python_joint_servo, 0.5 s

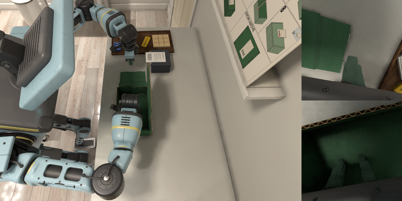R joints 123 20 -96 101 -91 84 -97, 477 -40 15, 0 0 -100, 3 100 0, 30. L joints 122 61 -86 112 -89 93 -129, 480 306 64, 1 0 -100, 1 100 0, 0. Torso joints 322. Base. Camera 507 -408 898, 7 48 -87, 100 -9 3
right.servo_j([2.145, 0.350, -1.670, 1.765, -1.589, 1.471, -1.697])
right.gripper.move(0.030)
left.servo_j([2.123, 1.063, -1.495, 1.962, -1.557, 1.623, -2.251])
left.gripper.move(0.000)
torso.move(0.322)
base.move(0.000, 0.000, 0.000)

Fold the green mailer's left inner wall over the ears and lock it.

right.servo_j([2.127, 0.350, -1.685, 1.759, -1.604, 1.456, -1.701])
left.servo_j([2.027, 1.053, -1.529, 1.929, -1.645, 1.530, -2.288])
